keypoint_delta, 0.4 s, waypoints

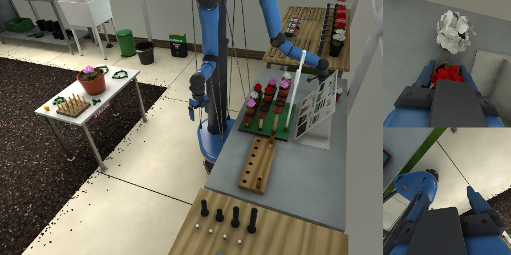R -26 931 1164, 0 100 0, -81 0 -59, 94. L 817 1063 1462, 26 96 -12, -41 -1 -91, 60. Base. Camera 1097, -5 66 75, 100 8 0

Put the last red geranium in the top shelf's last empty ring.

R500500500 L500503500504499507497499493 B500500500
